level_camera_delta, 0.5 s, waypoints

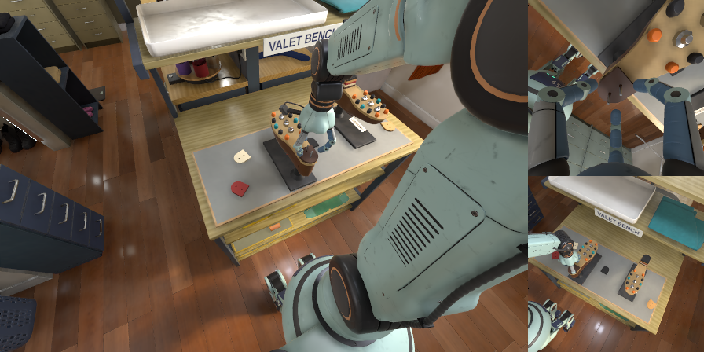R 139 449 397, 0 100 -1, 74 1 67, 59, tips 0 -38 146, 32 19 146, -32 19 146. Base. Camera 661, 0 84 54, 100 0 0

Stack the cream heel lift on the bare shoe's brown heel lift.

R398495533500460500506t500498501i504502501m497502501 B500500500
